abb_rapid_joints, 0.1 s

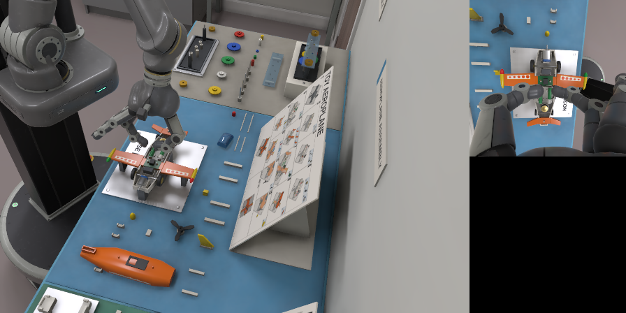R joints -94 20 -83 132 -7 52 145, 425 45 117, 6 -26 -96, -89 -45 7, 13, tips 0 -19 158, 30 123 158, 0 17 161, -30 122 160. Torso joints 654. Base. Camera 1006 -385 887, -40 53 -75, 75 66 7
MoveAbsJ [-93.6,20.5,-82.9,132.1,-7.1,52.4,145.2], vmax, fine, tool0;
g_MoveTo 12.7;
Set_thumb [0.0,-19.3,158.3];
Set_index [30.3,122.8,158.5];
Set_middle [0.0,16.7,160.7];
Set_ring [-30.3,121.7,159.8];
Set_torso [653.6];
Set_base [0.0,0.0,0.0];

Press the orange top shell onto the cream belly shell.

MoveAbsJ [-95.7,19.8,-85.0,131.5,-8.9,54.3,145.5], vmax, fine, tool0;
g_MoveTo 12.8;
Set_thumb [0.0,-19.8,158.2];
Set_index [30.3,124.4,157.1];
Set_middle [0.0,16.7,160.6];
Set_ring [-30.3,125.7,156.7];
